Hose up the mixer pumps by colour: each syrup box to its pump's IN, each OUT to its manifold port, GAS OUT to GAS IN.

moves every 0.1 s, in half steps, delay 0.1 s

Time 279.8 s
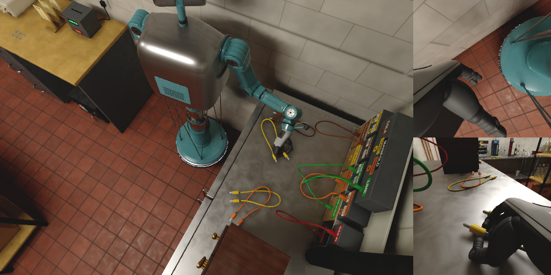C567 R583806351529576441411499455012t517528606i517566608m506543574e544785444 L419906502472566430487425435096t515512623i521394624m504394625e412788501

hold
R500506500
R500500500
R501490498
R501474498
R500460500i500499499
R500454500t501500500m500500499
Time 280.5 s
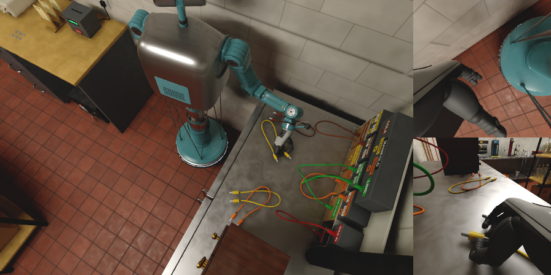C567 R583802351529576442411499454013t517527606i517567608m506544576e545785444 L419906502472566430487425435096t515512623i521394624m504394625e412788501

R498458499
R501476498
R500492500
hold
hold
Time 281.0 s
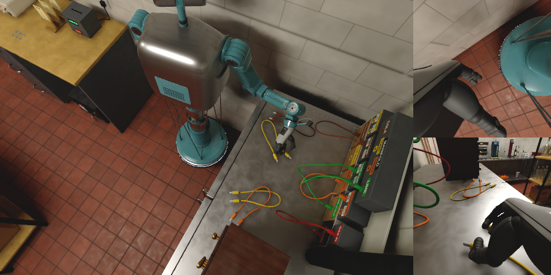C567 R583795351529576442411499454013t518528606i517566608m506544575e547784443 L419906502472566430487425435096t515512623i521394624m504394625e412788501

hold
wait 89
R504514498500494500500
R510526497500486500500
R511530496500482500500
R509530494501484498500e473510492
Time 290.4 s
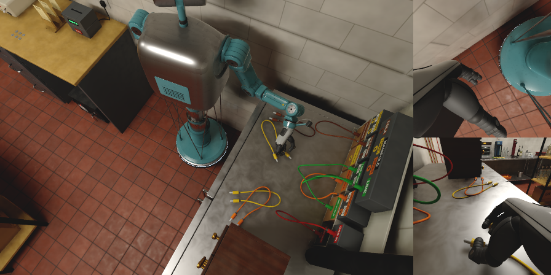C567 R585799350533576444414499449013t518528606i517566608m506544575e544785443 L419906502472566430487425435096t515512623i521394624m504394625e412788501

R505530496501490498500
R503528500
R500522500
R500516500
R500514500
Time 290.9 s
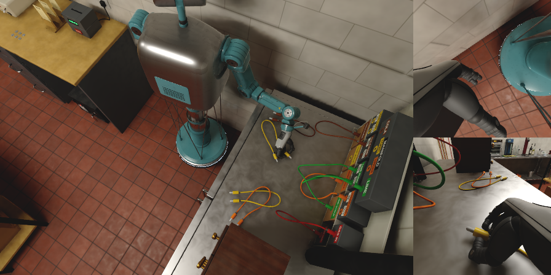C567 R585805350537576446417500444013t518528606i517566608m506544574e541786443 L419906502472566430487425435096t515512623i521394624m504394625e412788501

R503510500m500499501
Rt500501501
Rt499501501i500500501
hold
hold
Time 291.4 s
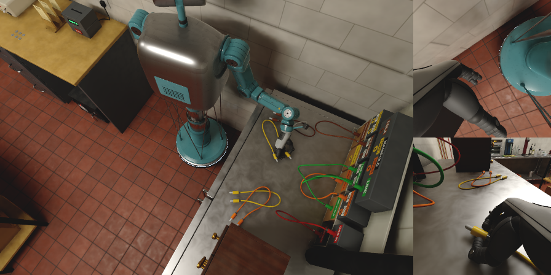C567 R585806350537576446417500444012t518528607i518566607m506543574e540786443 L419906502472566430487425435096t515512623i521394624m504394625e412788501

hold
hold
Rt499500500i500496501
hold
Ri500495500
Ri500495500
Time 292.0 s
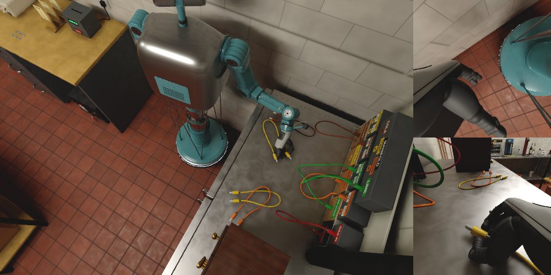C567 R585806350537576446417500444010t518528607i518562608m506543574e540786443 L419906502472566430487425435096t515512623i521394624m504394625e412788501

Ri500495500
Ri500495500
Ri500495500
Ri500495500
Rt499501500i500500499
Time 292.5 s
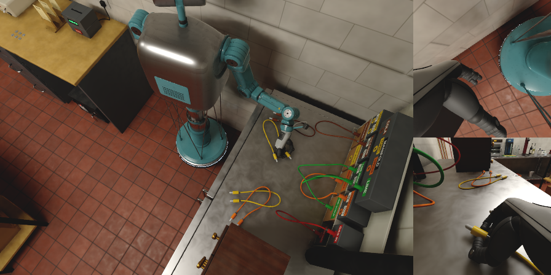C567 R586806350537576446417500444007t518528606i519556608m506543574e540786443 L419906502472566430487425435096t515512623i521394624m504394625e412788501

Rt500507498i501496497m500500498
R502508501t501512495i502491494m500500497
Rt500514494i502488493m500500497
R500502500m500500497
R501494498m500500497
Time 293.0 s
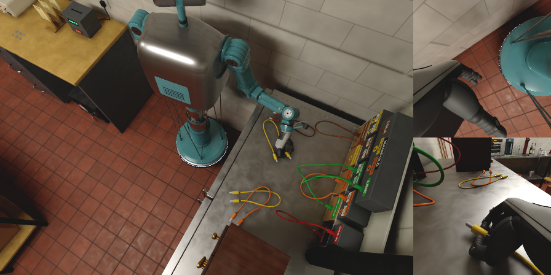C567 R586806350537576446418500443004t520532607i522556607m506544571e540786443 L419906502472566430487425435096t515512623i521394624m504394625e412788501

R501480498i499487492m500500497
R498466499t500512494i498487493m500500497
R500458500t501509495i498489494m500500497
R500454500m500500497
R500464500t502505497i501491496m500500497
